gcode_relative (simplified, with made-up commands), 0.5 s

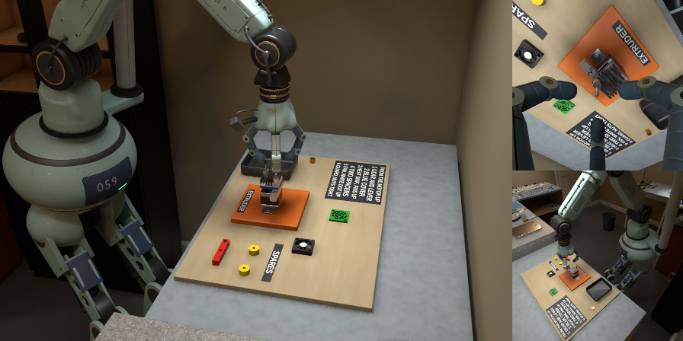R 477 130 141, 1 -1 -100, -63 78 -1, 50, tips 0 -33 135, 29 17 135, -29 16 135. Base. Camera 1110 -698 717, -56 67 -49, 78 63 -3

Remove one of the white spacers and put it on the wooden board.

G91 G1 X0.0 Y0.3 Z-27.8 A0.6 B0.3 C-0.5 S25.2
M100 (thumb) 0.0 10.5 -1.4
M100 (index) -6.6 -3.6 -1.4
M100 (middle) 5.1 -3.3 -1.7
